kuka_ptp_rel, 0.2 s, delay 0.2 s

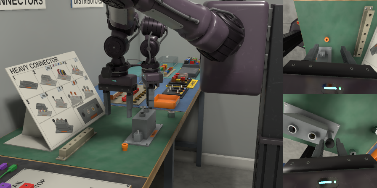R joints 110 28 -109 128 -72 8 162, 335 -73 98, 0 0 -100, 44 -90 0, 33. L joints 127 43 -123 129 -69 16 -104, 372 165 132, 0 0 -100, 100 -9 0, 63. Torso joints 738. Base. Camera 11 1108 464, 28 -92 -26, -96 -29 0

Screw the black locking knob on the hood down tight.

R: PTP_REL {A1 1.82, A2 -0.78, A3 -1.71, A4 0.19, A5 1.81, A6 0.74, A7 -23.22}
